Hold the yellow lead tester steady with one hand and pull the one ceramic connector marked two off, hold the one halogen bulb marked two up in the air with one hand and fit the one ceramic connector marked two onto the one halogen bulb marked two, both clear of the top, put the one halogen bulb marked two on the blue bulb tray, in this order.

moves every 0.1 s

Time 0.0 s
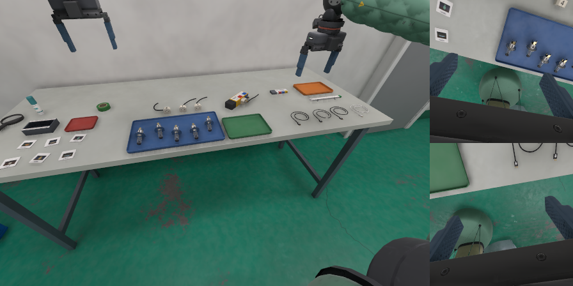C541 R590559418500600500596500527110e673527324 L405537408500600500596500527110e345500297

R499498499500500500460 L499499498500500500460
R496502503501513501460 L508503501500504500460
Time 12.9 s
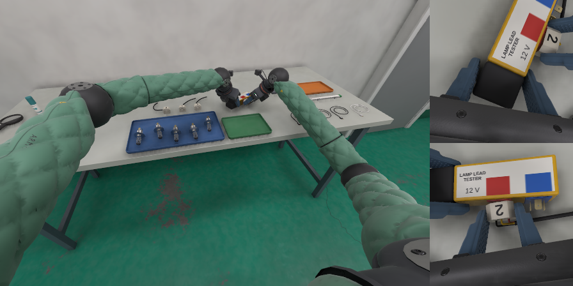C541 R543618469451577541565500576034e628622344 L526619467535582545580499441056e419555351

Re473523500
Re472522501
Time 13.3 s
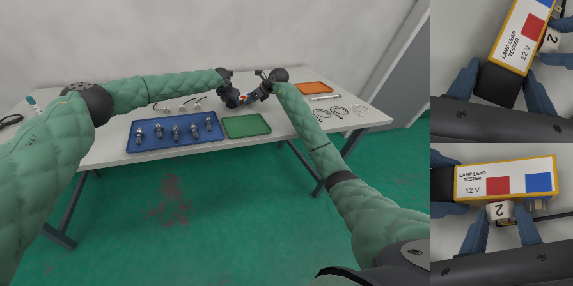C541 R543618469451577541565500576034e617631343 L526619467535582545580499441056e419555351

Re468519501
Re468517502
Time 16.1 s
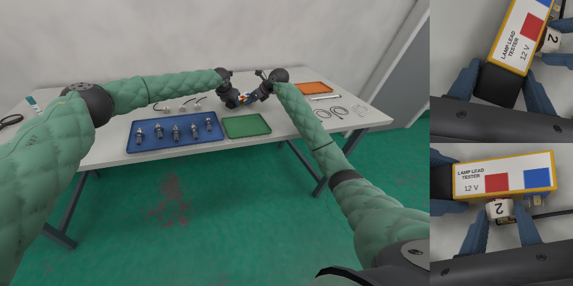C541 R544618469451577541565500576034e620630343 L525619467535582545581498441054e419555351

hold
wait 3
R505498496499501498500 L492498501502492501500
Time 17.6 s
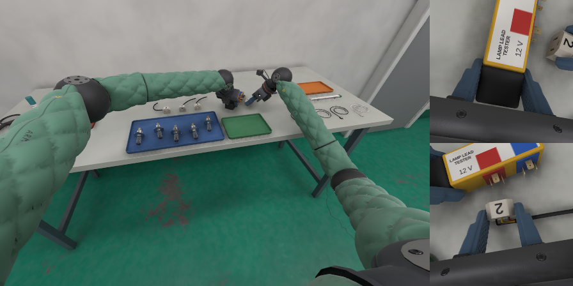C541 R545618468448576539559500581034e621629342 L523619465525582552591500458048e418551351

R499498498498512497500
R499497498495502494500
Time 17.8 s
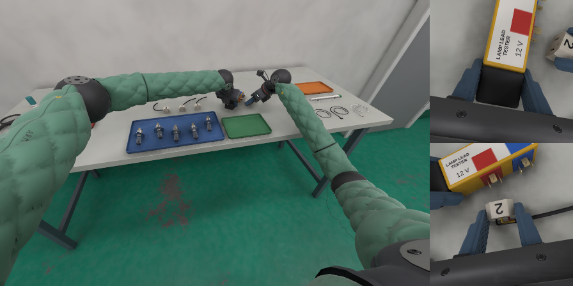C541 R545618468451576542565500576034e621630342 L523619466525582552591500457048e418551351

R500498499494493494500 L499498499
R502497500498488498500 L498498499
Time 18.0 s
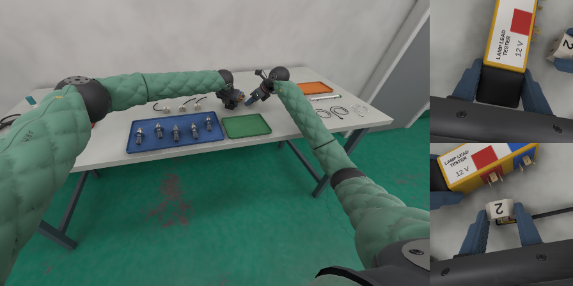C541 R545618468454581537563500578034e621627345 L523619466525582552591500457048e418551351

R501498499503489503500 Le508504503
R500498498506497506500 L499498499
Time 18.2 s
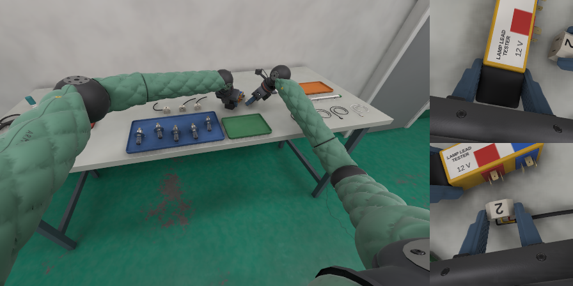C541 R546618468451580534558500582034e621627345 L523619466525582552590500457048e418550351

R499498497505507506500
R499497498501512502500
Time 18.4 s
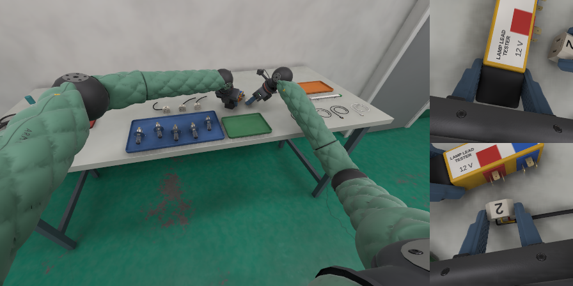C541 R546617467448576539559500581034e622629342 L523619466525582552591500457048e418549351

R499498498498512498500 L498498500
R499498499498504497500 L498498500
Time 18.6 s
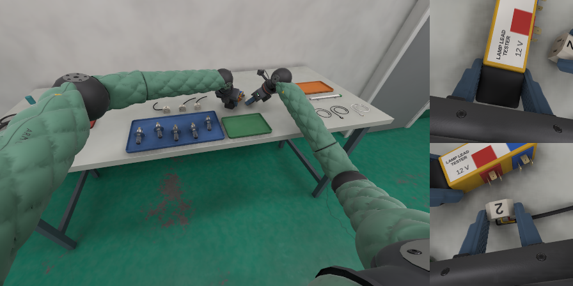C541 R545617467450576542565500576034e622629342 L523619466525582552590500457048e418549351

R500498499499495498500
R501497499500493500500 L499498499
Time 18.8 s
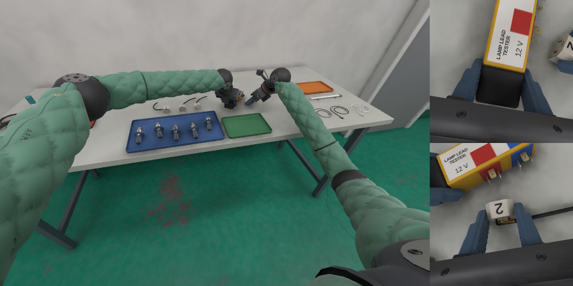C541 R545617467453578541565500576034e622629343 L522619466525582552590500457048e418549351

hold
hold
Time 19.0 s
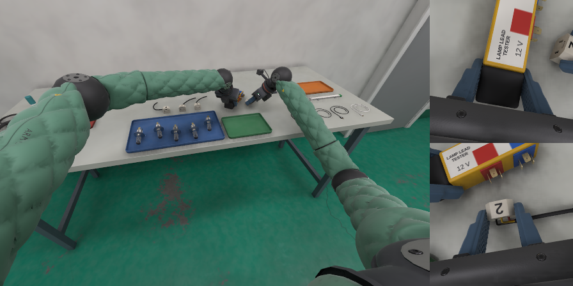C541 R546617467450578539562500579034e622628343 L522619466525582552591500457048e418549351

hold
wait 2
L499497498
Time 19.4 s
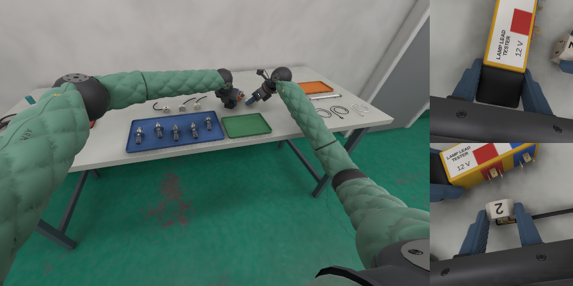C541 R546617467450578539562500579034e622628343 L522619466525582552590500457048e418549351

hold
hold
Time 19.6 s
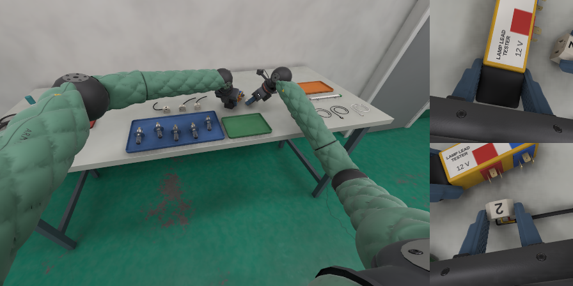C541 R546617467450578539562500579034e622628343 L522618466525582552591500458048e418549351

hold
R501486500 L500497498501500500520
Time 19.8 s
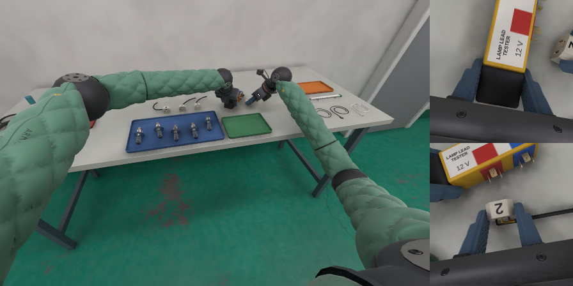C541 R546617467450578539562500579034e622628343 L522618466525582552591500458048e418549351

R501472501
R501460501500498499500
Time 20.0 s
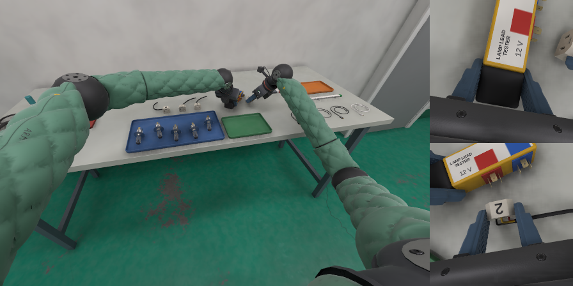C541 R546612468450578539562500579034e622626344 L522618466524582552591500458053e418549351

R500456500500494499500 L498495497
R497462496500489498500 L496484493
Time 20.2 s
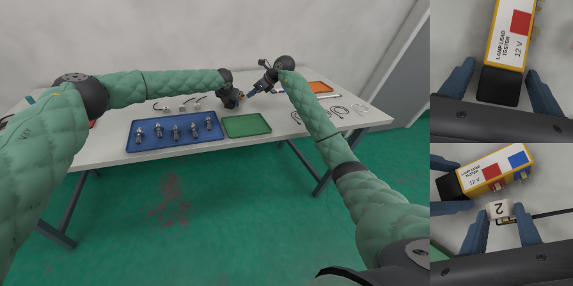C541 R546604468450578537559499581034e622622348 L522618466524582552591500458068e418549351

R493472492500484497500 L494470488
R490481488500481497500 L491463482499498500500e491482498
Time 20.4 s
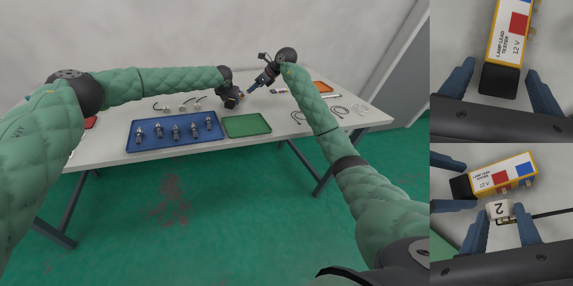C541 R545599467448579533553499585034e621618351 L522615465525582552591500458068e415546350

R490484487500480497500 L487466475497495501500
R490489486500481497500 L482477465495490501500
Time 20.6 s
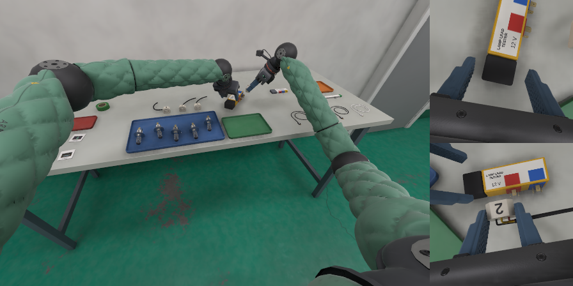C541 R544596465446580526540498591034e621615353 L520607461524582552591500459068e411540349

R490490486500481497500 L476489455493486501500
R489492487500481497500 L473496450492484501500e477487492
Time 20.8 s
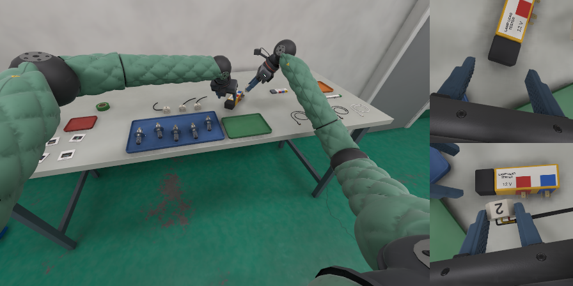C541 R541594462444581517524497597034e620613355 L515604451517585550595499469068e405536347

R489490487501481497500 L473497448492483501500e479486492
R490491486501481497500e494485511 L474497448491483502500
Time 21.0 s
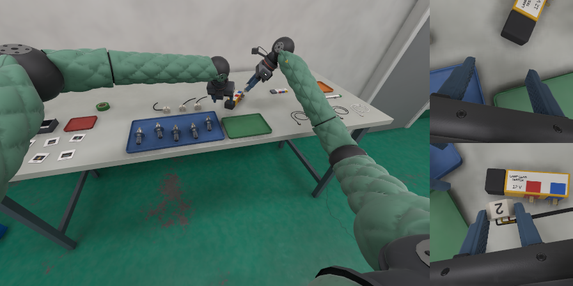C541 R539593459444582510511496599034e619611357 L510603441511587547598498481068e400532345

R491491486500480497500e501478511 L473497447491482502468
R491490486500481497500e504474512 L473497447491482502500
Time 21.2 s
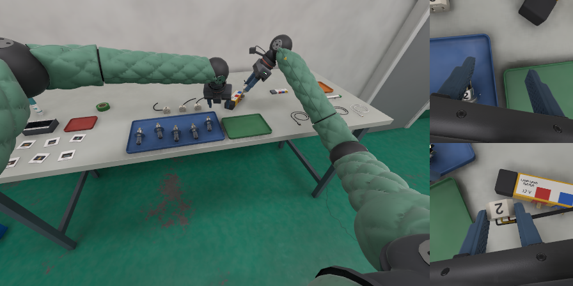C541 R537592457445584502497495600034e620607359 L504603430505590543600498493068e395528342

R491490487500481497500e503473512 L474499449491483501500
R491491487500481497500e501473512 L479508459493487501500
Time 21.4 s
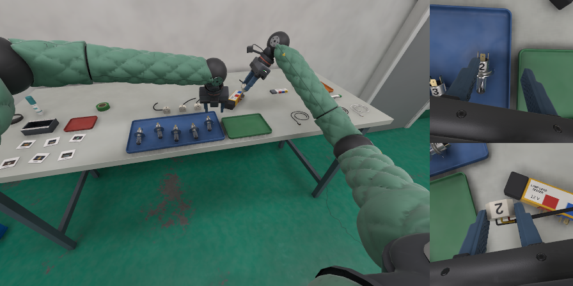C541 R535590454448585495483495598034e621601361 L499602420499592538600499506045e390526340

R492491488500482497500e499475511 L485517471495490501500
R495494492500489498500e497485508 L492515484
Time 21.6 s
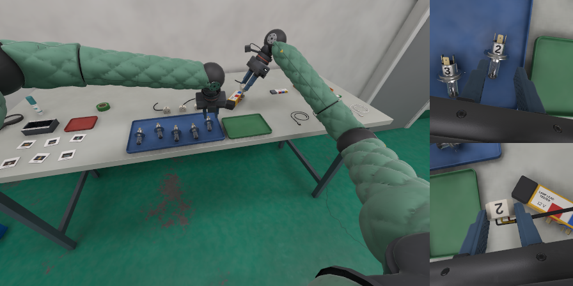C541 R534589452451586488470496595034e622596363 L496606414496594535599499513036e388526339

R498497496e495497504 L497505493498498500500
Re495502502
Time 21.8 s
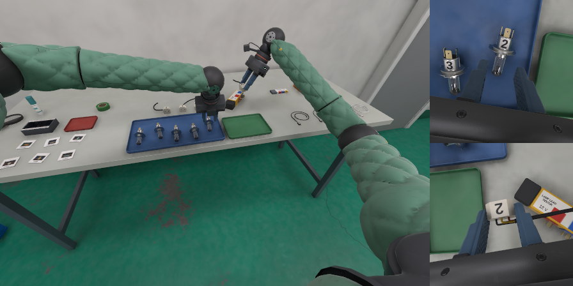C541 R534588451452586486467496594034e623595363 L496608412495594534599500515036e387527339

hold
hold
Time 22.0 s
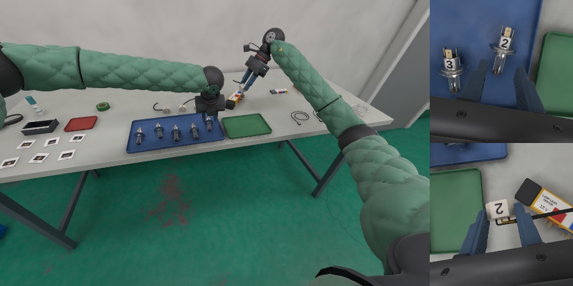C541 R534589451451586486467496594034e623595363 L495608412495594533599500515036e387527339

hold
L498506502500501501500
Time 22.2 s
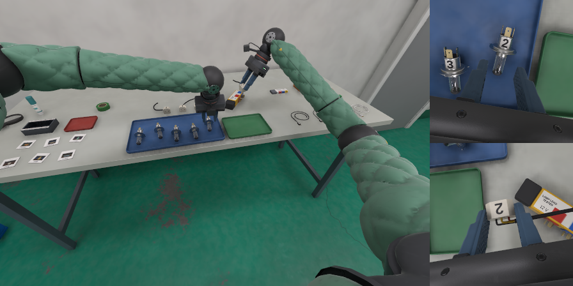C541 R534589451452586486467496594034e623595363 L495608412495594533599500515036e387527339

L498513505
L498516505
